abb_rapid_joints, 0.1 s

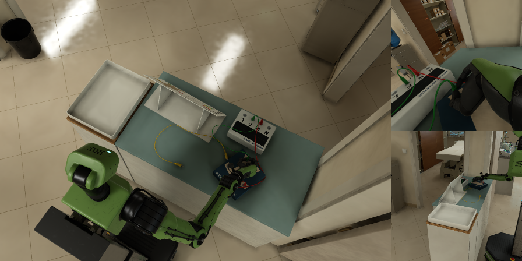R joints 4 26 82 -28 97, 595 -375 893, 73 35 -59, 43 -90 -1, 1, tips 19 34 106, 19 57 108, 7 45 63, -10 43 56. Torso joints 800. Base. Camera -32 -364 2526, 35 16 -92, 49 -87 3
MoveAbsJ [4.0,26.4,81.6,-28.3,96.9], vmax, fine, tool0;
g_MoveTo 1.3;
Set_thumb [19.0,34.4,106.5];
Set_index [19.2,56.8,107.6];
Set_middle [6.8,44.7,63.3];
Set_ring [-9.8,43.1,55.7];
Set_torso [799.9];
Set_base [0.0,0.0,0.0];

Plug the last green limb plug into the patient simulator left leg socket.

MoveAbsJ [4.0,26.5,81.8,-28.5,97.0], vmax, fine, tool0;
g_MoveTo 5.0;
Set_thumb [19.0,31.4,106.5];
Set_index [18.2,59.8,107.6];
Set_middle [6.8,44.7,63.9];
Set_ring [-9.8,43.2,56.5];
